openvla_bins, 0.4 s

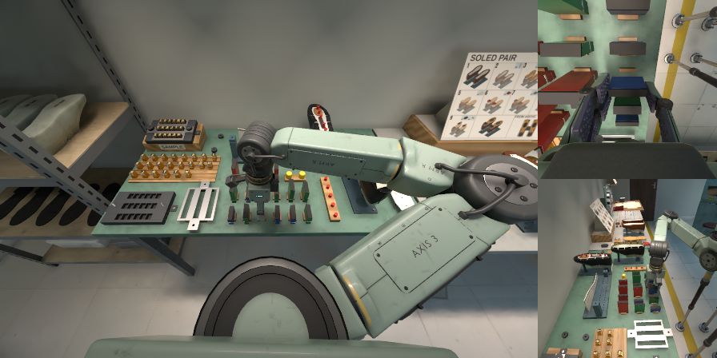R -23 86 549, 0 64 77, 1 77 -64, 49. Base. Head 1 50. Camera 544, 0 -64 -77

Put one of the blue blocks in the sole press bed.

139 73 99 128 128 128 96 128 128 128 128 128
